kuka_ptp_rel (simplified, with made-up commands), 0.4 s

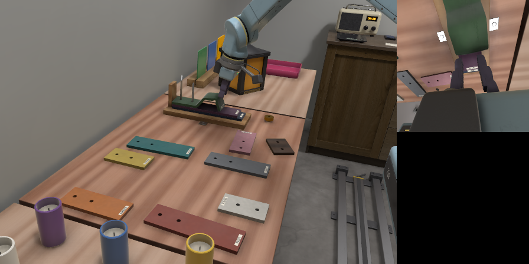R joints 35 57 5 79 -7 41 -46, 621 -323 90, 20 1 -98, 0 -100 -1, 24. Torso joints 541. Base. Camera 359 673 459, 28 -85 -44, -94 -34 5

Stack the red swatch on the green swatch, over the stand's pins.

PTP_REL {A1 0.56, A2 -2.52, A3 0.18, A4 2.25, A5 -0.07, A6 0.37, A7 -0.38}
